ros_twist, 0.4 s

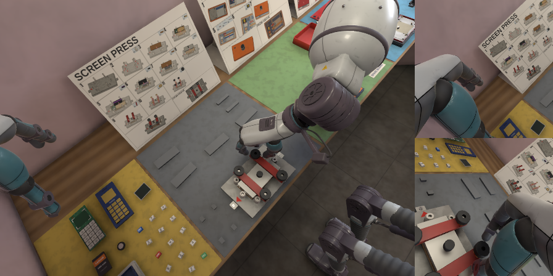R 525 204 71, -1 -2 -100, 83 56 -2, 22, tips 21 28 153, 23 88 155, 9 54 93. L 703 582 326, 0 0 -100, -95 30 0, 119, tips 21 14 152, 30 -130 154, 6 -130 154. Camera 395 442 648, 41 -26 -88, -68 -72 -10

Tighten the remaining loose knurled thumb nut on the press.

right_twist: {linear: {x: 0.000, y: 0.001, z: 0.002}, angular: {x: 0.01, y: -0.01, z: 1.30}}
right_gripper: {position: 0.022}
right_thumb: {thumb_x: 0.000, thumb_y: 0.000, thumb_z: 0.000}
right_index: {index_x: 0.000, index_y: 0.000, index_z: 0.000}
right_middle: {middle_x: 0.000, middle_y: 0.000, middle_z: 0.000}
left_twist: {linear: {x: 0.000, y: 0.000, z: 0.000}, angular: {x: 0.00, y: 0.00, z: 0.00}}
left_gripper: {position: 0.119}
left_thumb: {thumb_x: 0.000, thumb_y: 0.000, thumb_z: 0.000}
left_index: {index_x: 0.000, index_y: 0.000, index_z: 0.000}
left_middle: {middle_x: 0.000, middle_y: 0.000, middle_z: 0.000}
